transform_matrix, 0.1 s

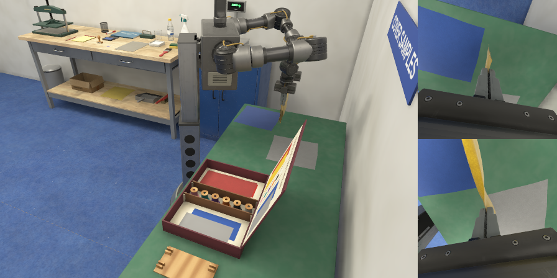R 410 -56 1004, 0 0 -100, 91 -41 0, 2. L 488 117 1003, 0 -1 -100, 91 -41 0, 2. Base. Camera -42 -1530 1752, 2 83 -56, 100 -2 0
right matrix: 0.409 0.912 -0.005 0.410 0.912 -0.409 -0.003 -0.056 -0.005 -0.003 -1.000 1.004; gripper: 0.002
left matrix: 0.410 0.912 -0.001 0.488 0.912 -0.410 -0.007 0.117 -0.007 0.001 -1.000 1.003; gripper: 0.002
base: 0.000 0.000 0.000

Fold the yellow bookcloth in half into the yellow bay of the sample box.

right gripper: 0.005
left gripper: 0.005
base: 0.001 0.000 -0.011
